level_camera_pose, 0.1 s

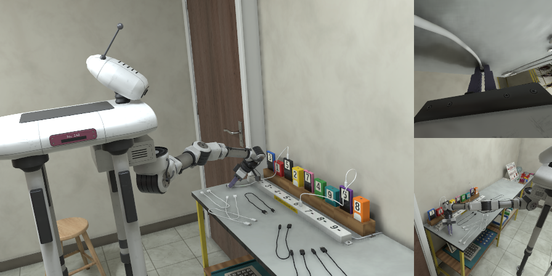R 49 806 2059, -63 75 21, -31 0 -95, 8. Base. Camera 822, -2 26 97, 100 10 0
R512702765437575521469500405008 B500500500

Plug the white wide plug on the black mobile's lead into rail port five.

R512699765437575521469500405000
